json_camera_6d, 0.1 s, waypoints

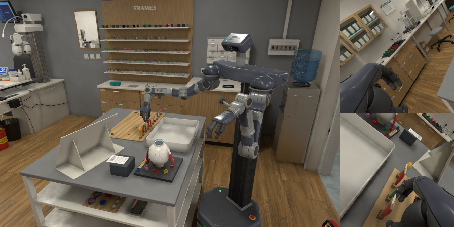R -185 49 1876, 6 93 37, -28 37 -89, 46, tips 15 16 124, 24 77 125, 6 77 125, -10 40 66, -22 39 60. L 210 109 1096, -31 94 15, 74 13 66, 38, tips 15 -20 124, 24 -73 125, 6 -73 125, -10 -40 66, -21 -39 60. Base. Camera 1688, -2 -93 -38
{"right": {"position": [-0.185, 0.049, 1.876], "rotation": [0.958, 0.048, -0.281, -0.278, 0.370, -0.886], "gripper": 0.046, "thumb": [0.015, 0.016, 0.124], "index": [0.024, 0.077, 0.125], "middle": [0.006, 0.077, 0.125], "ring": [-0.010, 0.040, 0.066], "little": [-0.022, 0.039, 0.060]}, "left": {"position": [0.210, 0.109, 1.096], "rotation": [-0.602, -0.316, 0.734, 0.738, 0.131, 0.662], "gripper": 0.038, "thumb": [0.015, -0.020, 0.124], "index": [0.024, -0.073, 0.125], "middle": [0.006, -0.073, 0.125], "ring": [-0.010, -0.040, 0.066], "little": [-0.021, -0.039, 0.060]}, "base": [0.000, 0.000, 0.000]}

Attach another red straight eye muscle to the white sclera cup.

{"right": {"position": [-0.185, 0.050, 1.875], "rotation": [0.958, 0.048, -0.281, -0.279, 0.370, -0.886], "gripper": 0.044, "thumb": [0.015, 0.018, 0.124], "index": [0.024, 0.075, 0.125], "middle": [0.006, 0.075, 0.125], "ring": [-0.010, 0.039, 0.065], "little": [-0.021, 0.038, 0.059]}, "left": {"position": [0.210, 0.110, 1.096], "rotation": [-0.602, -0.316, 0.734, 0.738, 0.131, 0.662], "gripper": 0.039, "thumb": [0.015, -0.020, 0.124], "index": [0.024, -0.073, 0.125], "middle": [0.006, -0.072, 0.125], "ring": [-0.010, -0.040, 0.065], "little": [-0.021, -0.039, 0.060]}, "base": [0.001, 0.000, 0.000]}
